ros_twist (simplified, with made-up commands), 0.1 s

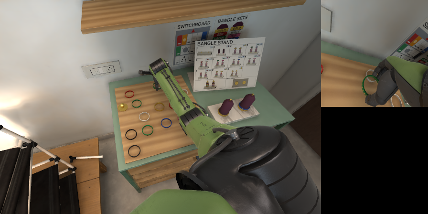R 619 -404 99, 0 3 -100, 71 -70 -2, 54, tips 15 11 124, 21 80 126, 4 80 126, -12 75 122. Base. Head -37 53. Camera 109 -45 707, 48 -36 -80, -60 -80 0

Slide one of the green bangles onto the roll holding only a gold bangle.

twist: {linear: {x: -0.139, y: -0.075, z: 0.078}, angular: {x: 0.02, y: 0.12, z: -0.74}}
gripper: {position: 0.040}
thumb: {thumb_x: 0.000, thumb_y: 0.000, thumb_z: 0.000}
index: {index_x: 0.000, index_y: 0.000, index_z: 0.000}
middle: {middle_x: 0.000, middle_y: 0.000, middle_z: 0.000}
ring: {ring_x: 0.000, ring_y: 0.000, ring_z: 0.000}
cmd_vel: {linear: {x: 0.000, y: 0.000}, angular: {z: 0.00}}
head: {pan: 0.00, tilt: 0.00}
